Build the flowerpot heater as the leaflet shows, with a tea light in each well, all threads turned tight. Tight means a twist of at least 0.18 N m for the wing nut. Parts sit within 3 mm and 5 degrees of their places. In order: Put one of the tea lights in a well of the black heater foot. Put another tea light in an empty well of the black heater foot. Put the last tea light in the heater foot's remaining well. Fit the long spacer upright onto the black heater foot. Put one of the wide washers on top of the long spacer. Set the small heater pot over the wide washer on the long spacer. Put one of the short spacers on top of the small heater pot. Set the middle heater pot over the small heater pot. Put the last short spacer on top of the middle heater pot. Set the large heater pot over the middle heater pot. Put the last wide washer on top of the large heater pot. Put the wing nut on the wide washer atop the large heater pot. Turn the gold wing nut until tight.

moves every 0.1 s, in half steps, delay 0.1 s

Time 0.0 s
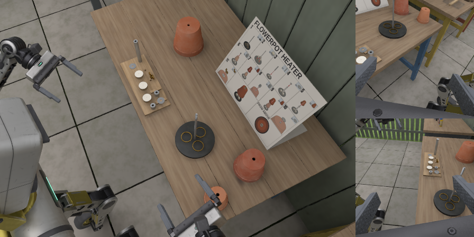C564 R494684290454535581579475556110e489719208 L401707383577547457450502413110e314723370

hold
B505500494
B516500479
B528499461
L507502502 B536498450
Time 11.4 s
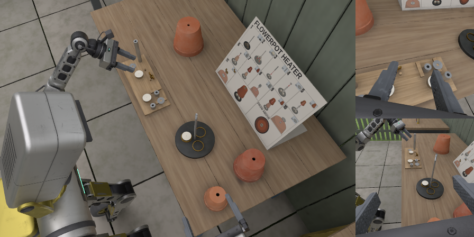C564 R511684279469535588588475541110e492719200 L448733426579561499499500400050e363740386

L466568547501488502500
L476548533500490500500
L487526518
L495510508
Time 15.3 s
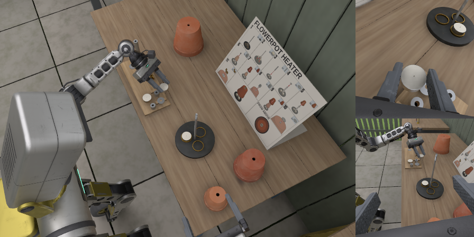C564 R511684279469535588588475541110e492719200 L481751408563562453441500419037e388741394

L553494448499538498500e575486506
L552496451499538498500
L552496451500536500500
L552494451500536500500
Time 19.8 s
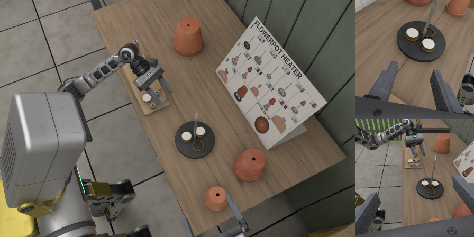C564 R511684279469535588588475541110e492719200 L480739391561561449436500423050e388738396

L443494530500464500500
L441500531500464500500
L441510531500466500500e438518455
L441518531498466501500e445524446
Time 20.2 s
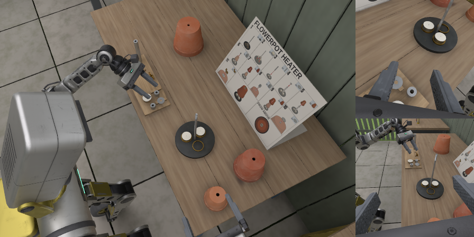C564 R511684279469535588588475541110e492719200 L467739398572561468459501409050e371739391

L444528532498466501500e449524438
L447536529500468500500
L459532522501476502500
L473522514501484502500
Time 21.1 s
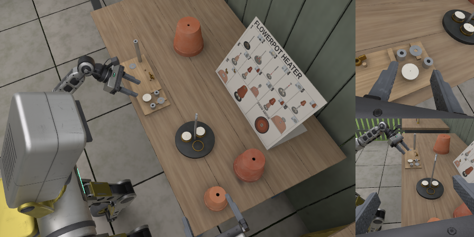C564 R511684279469535588588475541110e492719200 L452747406579561491488500401050e356746373

L532534499
L537542497
L533542498
L523540498
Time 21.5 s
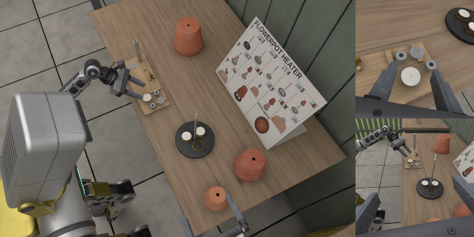C564 R511684279469535588588475541110e492719200 L457753405578561491488500401050e359747373

L510534498
L504530499
L500526500
L500516500
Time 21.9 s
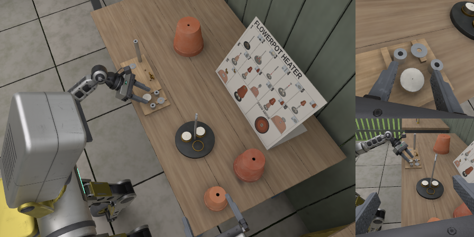C564 R511684279469535588588475541110e492719200 L461761405578561491488500401050e361749371

L500508500
hold
hold
L500498500500500500483
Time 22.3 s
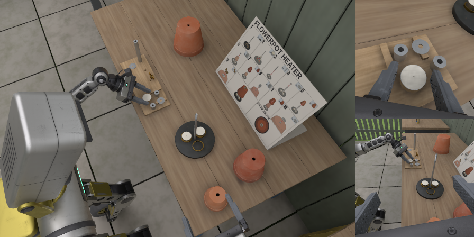C564 R511684279469535588588475541110e492719200 L461763405578561491488500401050e361749370

hold
hold
hold
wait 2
L500476500
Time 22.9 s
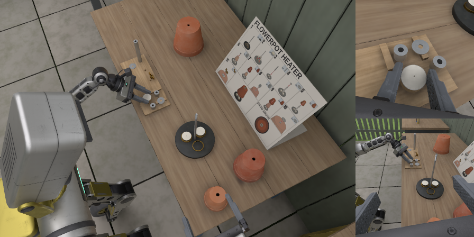C564 R511684279469535588588475541110e492719200 L461763405578561491488500401037e361749370

L499450498
L501436485500506500500e507490525
L502430471500514500500e509488531
L505424451500524500500e512480543
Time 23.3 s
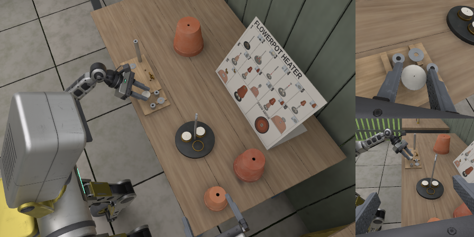C564 R511684279469535588588475541110e492719200 L461754404578561490487500401037e361748374

L508420435500532500500e519476551
L513424431500536500500
L520432435498536501500
L529442440498536501500
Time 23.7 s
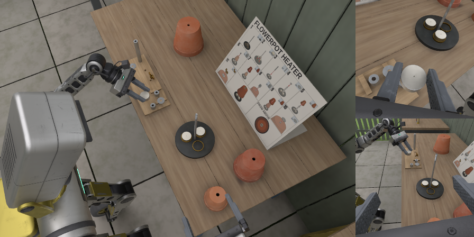C564 R511684279469535588588475541110e492719200 L463737391574562473465501406037e365743385

L532452443500538500500
L536458448499538498500
L537460452499536498500e574474538
L540464453500536500500e584478530
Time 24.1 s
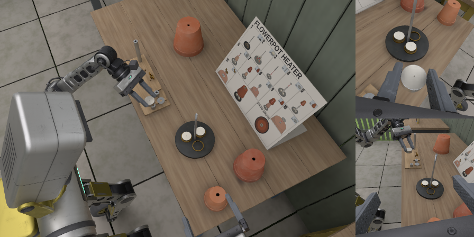C564 R511684279469535588588475541110e492719200 L469726378563562453440500420037e378735397

L540466453500538500500e589480522
L541468457499536498500
L544470458499536498500
L543470456500536500500
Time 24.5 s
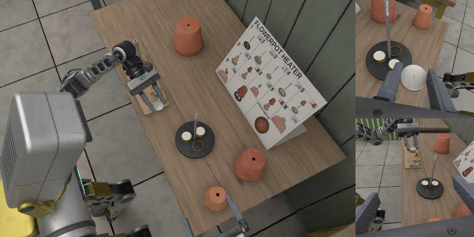C564 R511684279469535588588475541110e492719200 L478718368547562437420500440037e397731402

L541470457500536500500
L542470459500536500500
L540470459499536498500e580458491
L535474463499532498500e561450498
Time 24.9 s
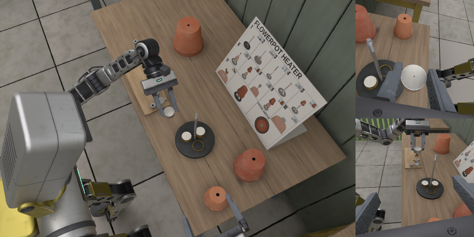C564 R511684279469535588588475541110e492719200 L488712358527562426406499465037e418725400

L530478472500526500500e548454497
L519486482500516500500e531468497
L509492490500508500500e513482500
Le504492500
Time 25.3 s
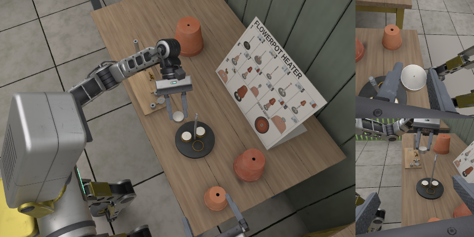C564 R511684279469535588588475541110e492719200 L494707352512562422401500484037e429715399

L502498499
hold
hold
L523500498
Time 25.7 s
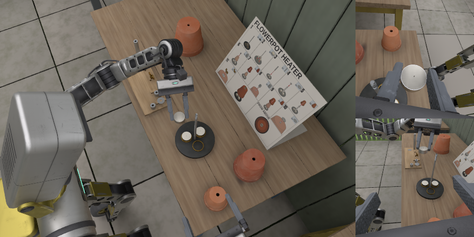C564 R511684279469535588588475541110e492719200 L495707351511562422401500486037e430714399

L547500493
L558500489
L559502491
L550514492
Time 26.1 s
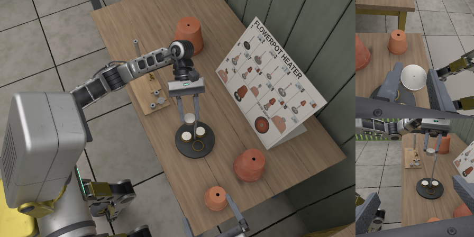C564 R511684279469535588588475541110e492719200 L505707350511562422401499486037e436712396

L542530493
L525556497
L508578499
L501590502
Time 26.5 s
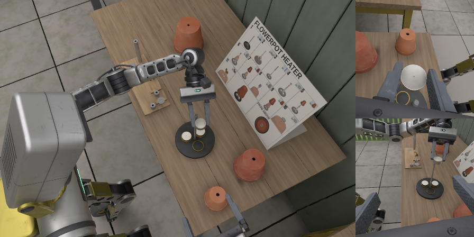C564 R511684279469535588588475541110e492719200 L512716348511562422401500486037e441711392

L500590500
L500590500
L500590500
L500590500
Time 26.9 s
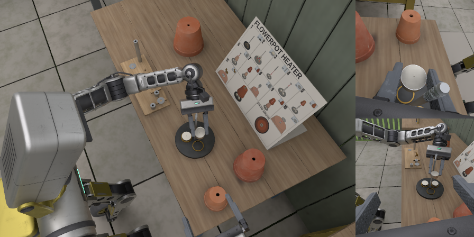C564 R511684279469535588588475541110e492719200 L512736348511562422401500486037e437720391

L500588500
L500578500
L500566500
L500550500
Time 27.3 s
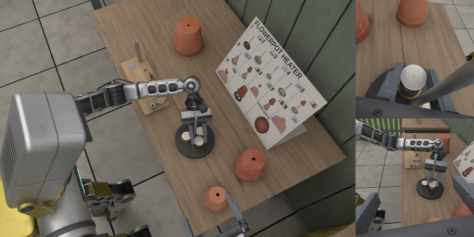C564 R511684279469535588588475541110e492719200 L512754348511562422401500486037e434727388

L500534500
L501522502
L501518502
L500512500
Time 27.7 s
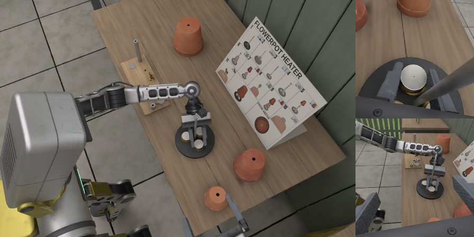C564 R511684279469535588588475541110e492719200 L512761349511562422401500486037e434729386

L500508500500500500510
L500508500500500500507
hold
hold
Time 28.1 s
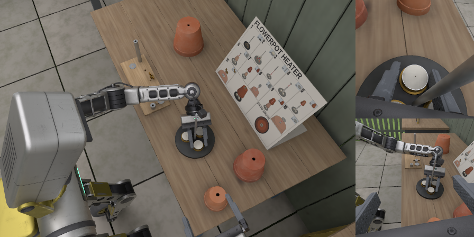C564 R511684279469535588588475541110e492719200 L512763349511561422401500486044e434730386

hold
hold
L498476511
L495454526
L491452557
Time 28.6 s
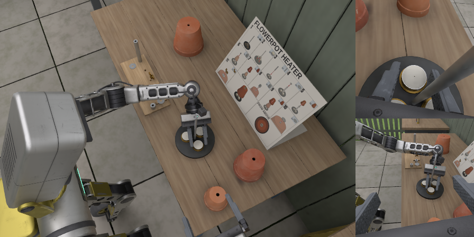C564 R511684279469535588588475541110e492719200 L512759350512561422401500486044e434729387

L485460580
L472458585500498500500
L458450569500494500497e460490536
L440442540498490501500
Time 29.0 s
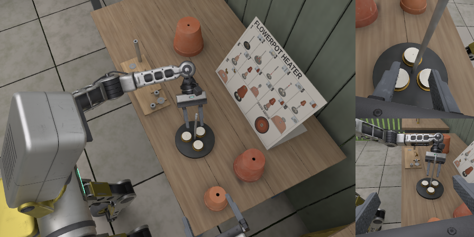C564 R511684279469535588588475541110e492719200 L507749367513561422401500484044e431723394

L424438514498488501500
L415434502497486499500
L414434498496486500496
L415436502496486500500
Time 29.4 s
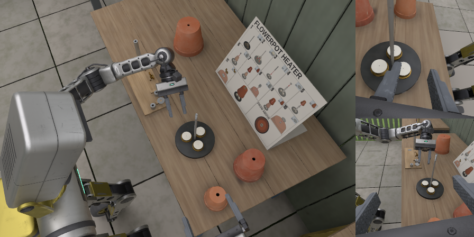C564 R511684279469535588588475541110e492719200 L490735370521561423403501474037e413724403

L416438510496484500497
L416446527496480500500
L420456543496478500500
L434472553496480500500
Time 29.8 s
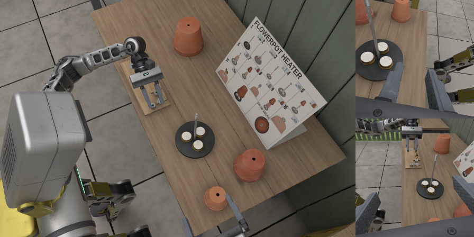C564 R511684279469535588588475541110e492719200 L472723375532559426408501460034e391719409

L449488558497482499500
L456496564497480499500e427468493
L459504579497478497500e442500483
L461514594497476497500e459524477
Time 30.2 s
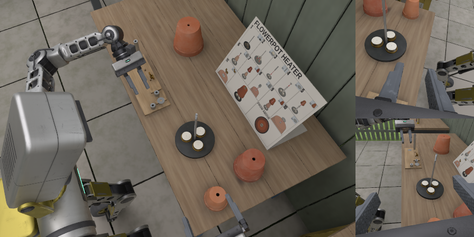C564 R511684279469535588588475541110e492719200 L460720388545557431416501446034e370709410

L461520602497476497500
L462522604497474499500
L464524603497474499500
L464524603497474499500
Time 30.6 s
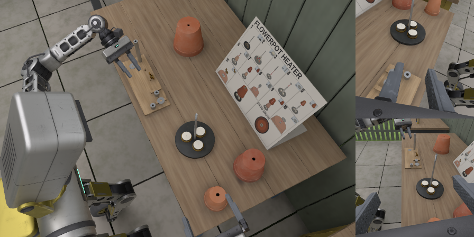C564 R511684279469535588588475541110e492719200 L452723410558554439427501431034e363714405

L464522603497474497500
L462524604497474497500
L462524604497474499500
L464524603497474499500
